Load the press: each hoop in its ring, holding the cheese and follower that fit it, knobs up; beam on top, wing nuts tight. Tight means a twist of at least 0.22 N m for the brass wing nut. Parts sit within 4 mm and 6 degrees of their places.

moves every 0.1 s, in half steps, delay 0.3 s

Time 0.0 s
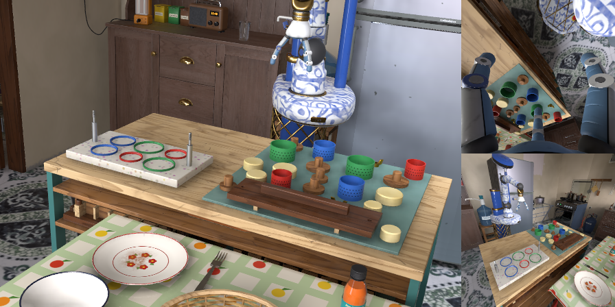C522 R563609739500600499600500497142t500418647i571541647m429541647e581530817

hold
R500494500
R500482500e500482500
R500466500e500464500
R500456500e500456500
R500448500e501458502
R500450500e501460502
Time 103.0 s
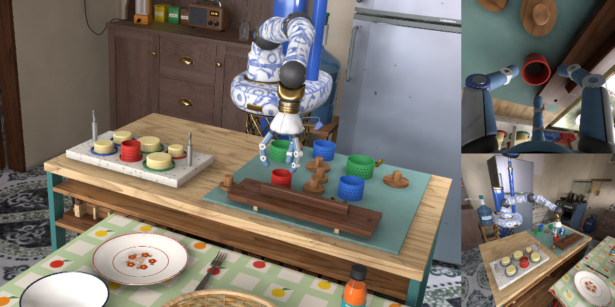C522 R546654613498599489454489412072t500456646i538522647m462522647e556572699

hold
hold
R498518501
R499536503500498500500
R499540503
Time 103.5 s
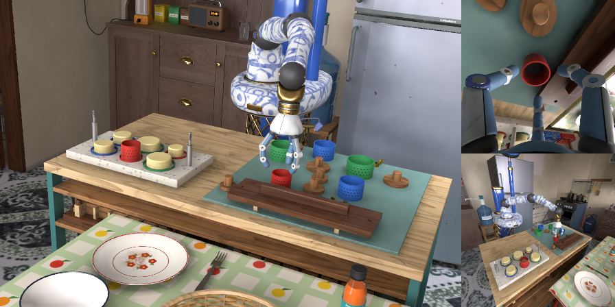C522 R546654613498599489454489412072t500456646i538522647m462522647e556572699

R501532502
R500516500
hold
R500500500
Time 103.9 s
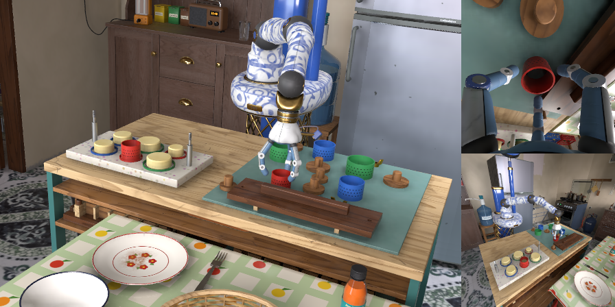C522 R546661614498599489455490411072t500456646i538522647m462522647e556575698

hold
Rt500502501i497499500m503499500
Rt500505501i495498500m504497500
Rt500505500m504497500
Rt500506500i495497500m504497500
Rt500506500i495497500m505498500
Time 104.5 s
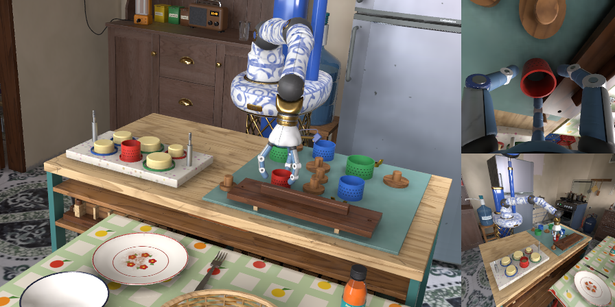C522 R546663614498599489455489411071t500456646i538522647m462522647e556576698

Rt500505500i495497500m505498500
Rt500506500i495497500m505498500
Rt500500499i500499500m505497500
Rt500505499i494496498m505497499
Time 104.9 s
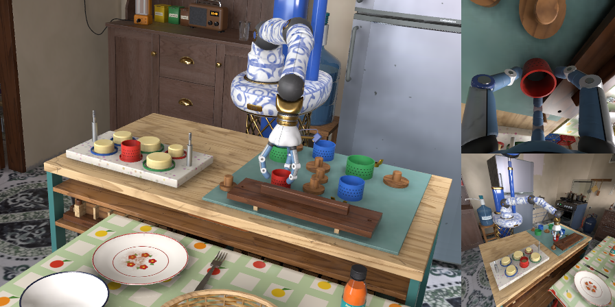C522 R546663614498599489455489411059t500463647i532519647m467519647e556576698

Rt500512496i485491494m513492495
Rt500519494i476487490m520488491
Rt500519493i476486490m522487490
R498496501
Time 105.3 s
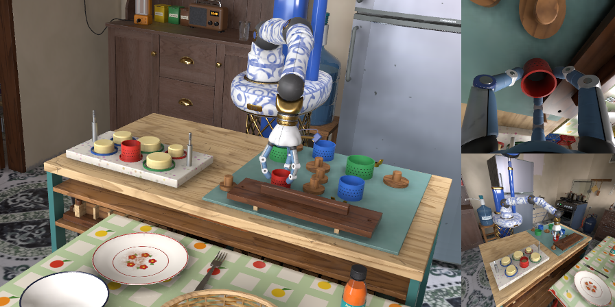C522 R546663614498599489455489411054t500465647i531518647m470517647e556576698

R497480502m521488491
R491460504t500518494
R471448515
R447446526
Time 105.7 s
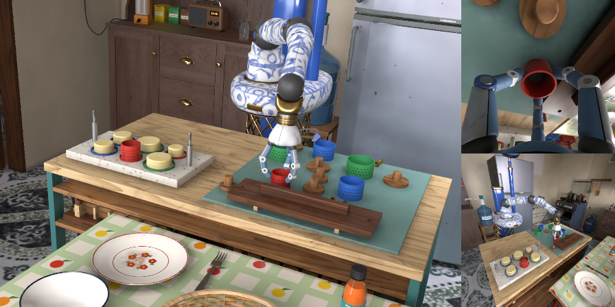C522 R546662614498599489455489411052t500466646i530518646m471516646e556576698

R424452537502500499500
R406464546
R398472552
R396476553e466454518
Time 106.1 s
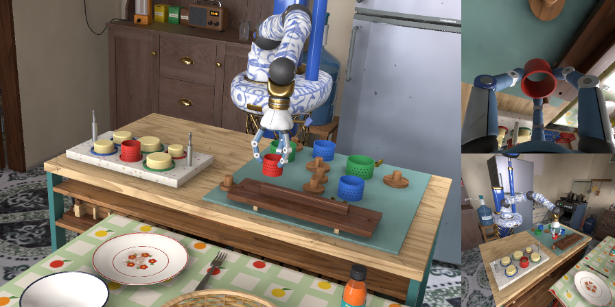C522 R537651618499599488455489412052t500466646i530518646m471516646e554566700

R395476552e462462516
R395476551e455466516
R396478553e453472517
R396478553e451476516
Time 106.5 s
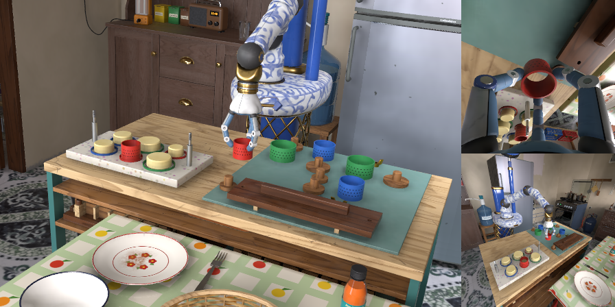C522 R515645629499599489455489411052t500466646i530518646m471516646e547553705

R396478550e448480516
R396478550500500500500i478485491m522489491e447484514
R403490549e449494510
R412504545
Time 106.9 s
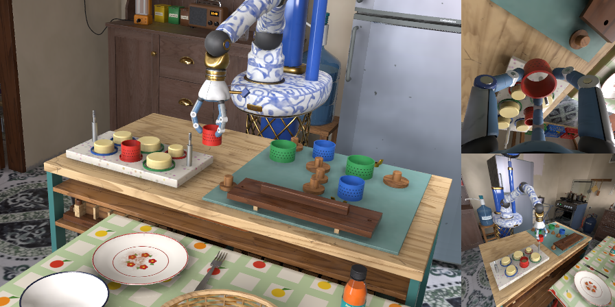C522 R491640640499599489455490411052t500466646i530518646m471516646e536547708

R433526533
R456542520
R478544510
R493534504
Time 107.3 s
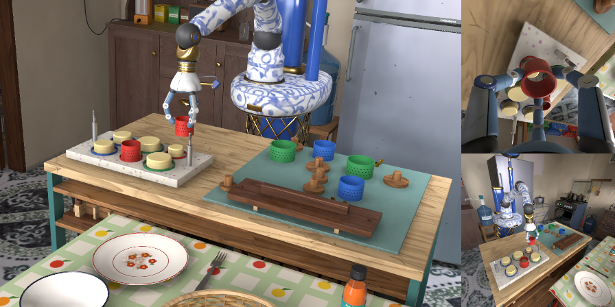C522 R471639650499599489455490411052t500466646i530517646m472517646e525545711

R498518501
R500508500
hold
hold
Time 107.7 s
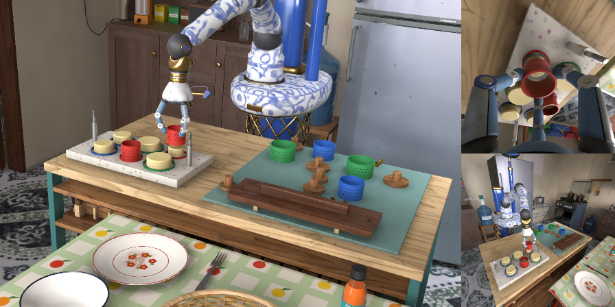C522 R466648652499599489455490411052t500466646i530517646m472517646e520549709

hold
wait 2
R499514498i477487490m521487491
R498528497502500499500
R499536498
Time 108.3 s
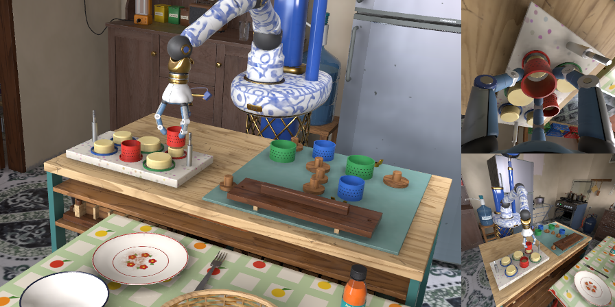C522 R466649652499599489455490411052t500466646i530517646m472517646e519549709

R500536500502500499500
R500532500502500499500
R500526500502500499500
R500518500
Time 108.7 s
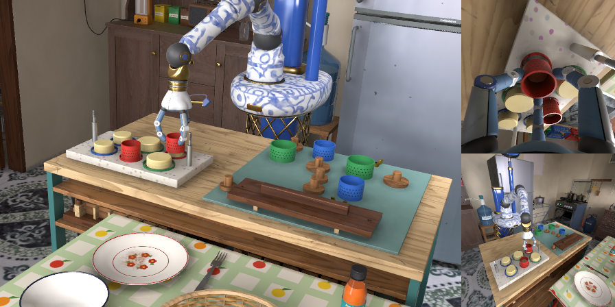C522 R466655652499600490455491411052t500466646i530518646m471517646e518552708

R500516500
hold
hold
hold
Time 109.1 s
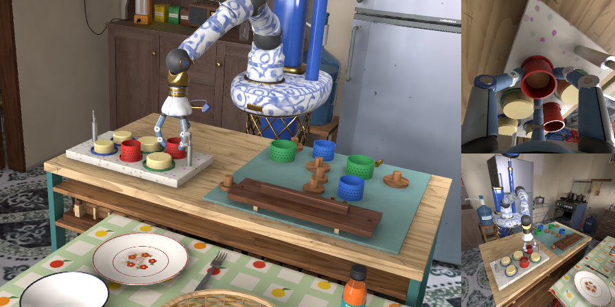C522 R466658652500600491455492411051t500466646i530517646m472517646e517555706

R500506500t500509498i488493497m511494497
R500500500t500499500i499500500m501500500
Ri501500500m499500500
Rt500499500i501501500m499501500
R500500500t500499500i501501500m499501500
R500496500t500498500i502501500m498501500
R500478500t500491500i508504500m491505500
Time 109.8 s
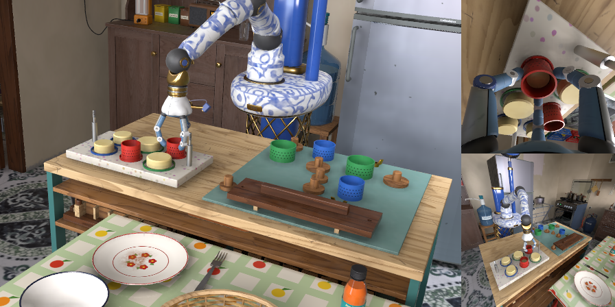C522 R466658652500600491455492411055t500465646i532518646m471517646e517555706

R503454501t500485500i512507500m487507500e514478507
R509432499498496501500i510506500m488507500
R523420492497494499500
R557434481496492498500
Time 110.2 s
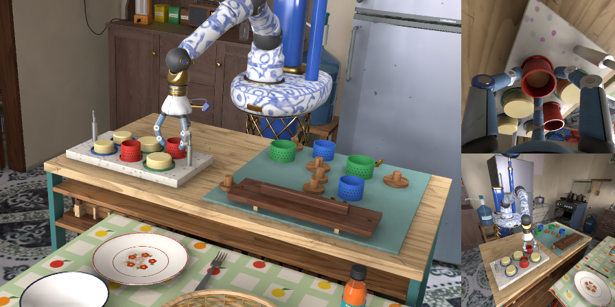C522 R466656652500600491455492411061t500462646i534520646m468519646e517554707

R593458469494490499500
R611484461494490499500
R616504461496488498500
R616514461494488499500e558498497
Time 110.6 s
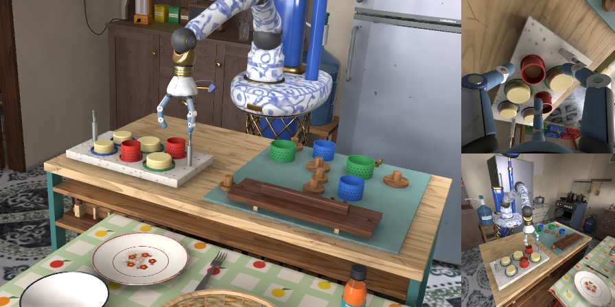C522 R473641650501599489458490410085t500449646i544525646m456525646e523545711

R617514460494490499500e559502499
R619512461494488499500e554504498
R616512461493488497500e549506498
R616514461493490497500
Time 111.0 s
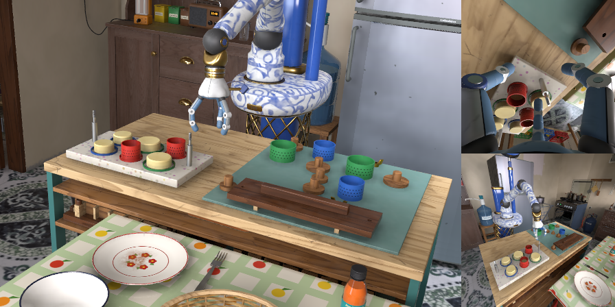C522 R498641641502599485466486407086t500449646i544525646m456526646e536542712

R616514461493490500500
R616512461493488500500
R616512461493488500500
R614514462494490499500
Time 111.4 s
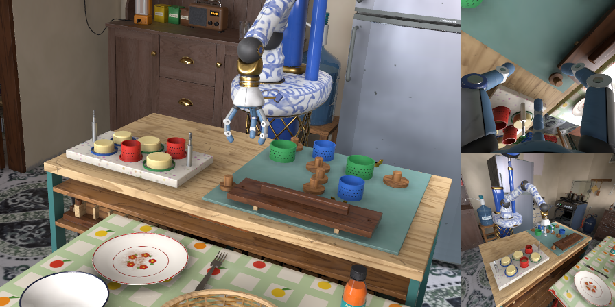C522 R524643632505598481474483405086t500449646i544525646m456526646e548544711

R616514461493490497500e550536493
R616514461492488498500
R616512461491488501500
R610512462493490500500
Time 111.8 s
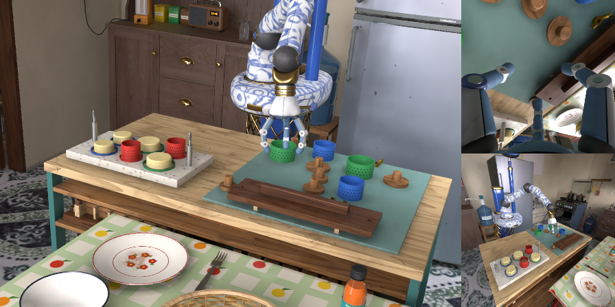C522 R550646624506597477482478404086t500449646i544525646m456526646e558549710

R604512464493490500500
R589510467493492500500
R571508474494494499500
R551504483496494498500
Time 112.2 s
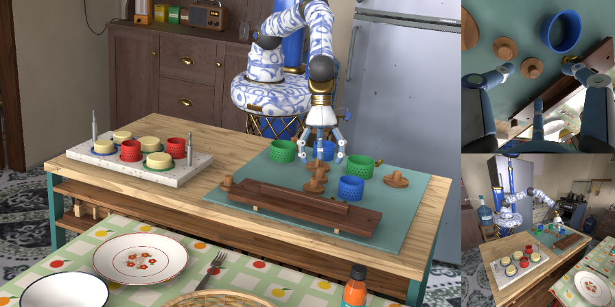C522 R576649615508596473490474404086t500449646i544526646m456526646e569559708

R533502488497496499500
R519502492497498499500
R508502497
R502500499
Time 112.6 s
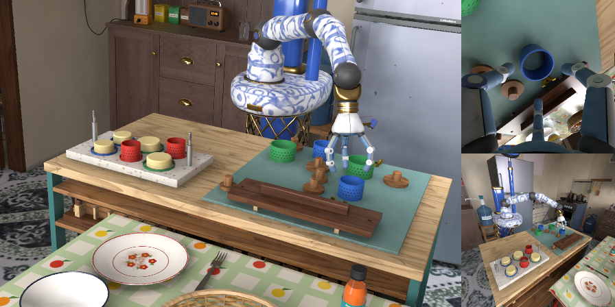C522 R593651609510595470495471405086t500449646i544526646m456526646e573570705

hold
hold
R498514501
R498530501
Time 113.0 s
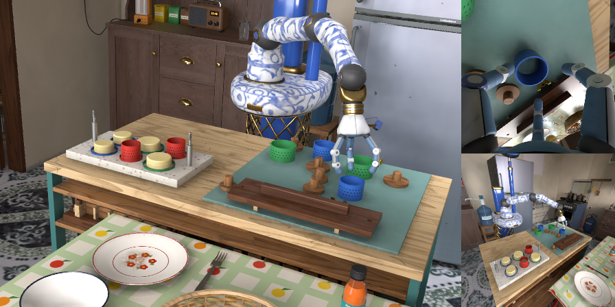C522 R595652608510595469496470405086t500449646i544526646m456526646e574572705

R498540501
R498540501
R498534501
R500524500
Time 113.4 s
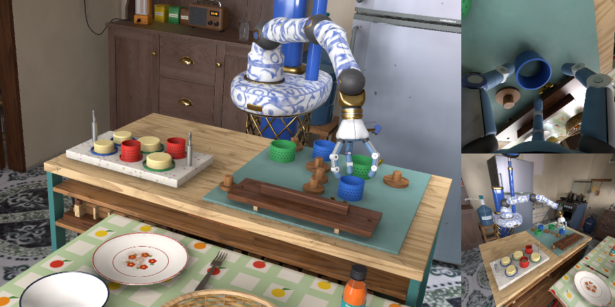C522 R595656608510595469496470405086t500449646i544526646m456526646e574574705

R500512500
R500502500
hold
hold
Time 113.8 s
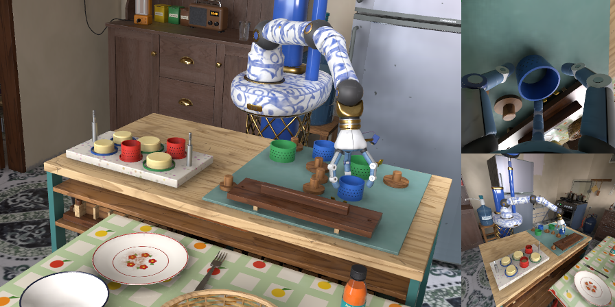C522 R595663609510595469496470405086t500449646i544526646m456526646e574578704

Rt500503500i497498500m503498500
Rt500505500i496497500m505497500
Rt500505500i496497500
Rt500505500i496497500m504497500
Rt500505500i496498500m504497500
Rt500505500i496498500m504497500
Rt500505500i496498500m504498500
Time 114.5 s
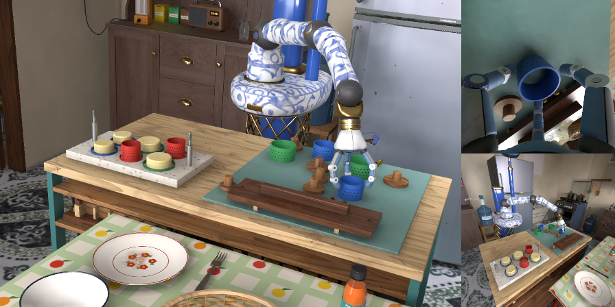C522 R595663609510595469496470405078t500453646i541523646m460524646e574578704

Rt500499500i500500501m504498500
Rt500504499i495497499m505497499
Rt500511498i485491497m513492497
Rt500519496i477486493m521488494
Rt500519495i477486492m522488493
